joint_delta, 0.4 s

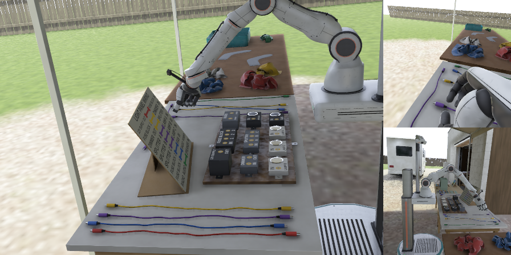R joints 4 51 86 -88 42 148, 814 -173 53, 50 0 -87, 0 -100 1, 11, tips 24 43 154, 25 90 156, 9 62 105, -14 57 94, -30 56 85. Torso joints 586. Base. Camera 318 1668 687, 21 -91 -36, -98 -18 -11

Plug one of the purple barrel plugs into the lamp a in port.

R517548454493486501496t500503499i500497499m500500500r499500500l500500499
